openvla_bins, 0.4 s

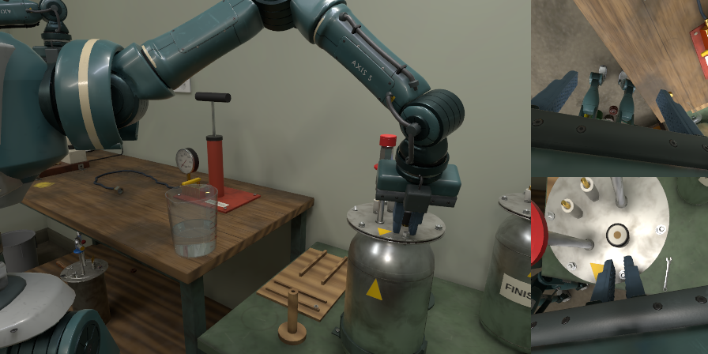R 236 82 589, 9 76 64, 97 9 -25, 14. L -548 -229 957, 0 96 29, 99 -3 11, 110. Base. Camera 1231, 0 -96 -29

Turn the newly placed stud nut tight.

129 133 112 128 128 128 33 128 128 128 128 128 128 255 128 128 128
